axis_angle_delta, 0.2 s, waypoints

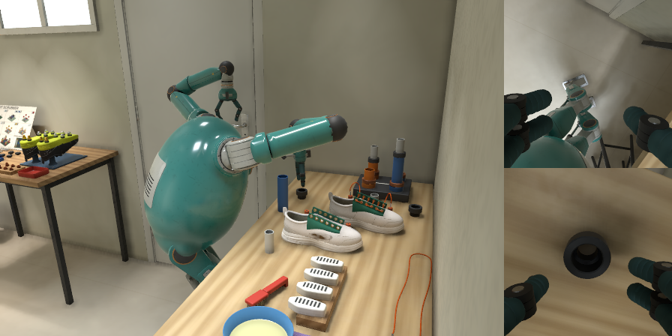R 418 -23 85, 8 -4 -100, 39 92 0, 63, tips 0 -41 145, 12 40 147, -12 40 146. L 220 359 307, -1 1 -100, 92 -38 -1, 57, tips 0 37 145, 12 -37 146, -12 -36 146. Base. Camera -364 -1478 710, 34 88 -32, 93 -36 -3

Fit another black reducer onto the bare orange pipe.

right position: 0.0 0.0 -0.6; rotation: -0.39 -0.92 0.00 5.2; gripper: 6.4; thumb: 0.0 0.0 0.0; index: 0.0 0.0 0.0; middle: 0.0 0.0 0.0
left position: 0.0 0.0 0.0; gripper: 5.8; thumb: 0.0 0.0 0.0; index: 0.0 0.0 0.0; middle: 0.0 0.0 0.0
base: 0.0 0.0 0.0
